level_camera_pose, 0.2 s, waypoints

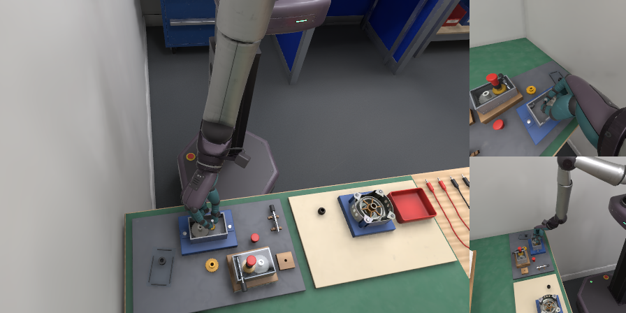R 6 721 278, 33 88 -34, -72 0 -69, 0, tips 15 38 124, 16 56 126, 7 44 65, -10 42 57, -22 42 52. Camera 803, 7 83 55, 100 -9 0
R502680320533588466428500431000t500500500i500500500m500500500r500500500l500500500

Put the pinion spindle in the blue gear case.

R502681320t502507498i501493498m500500501
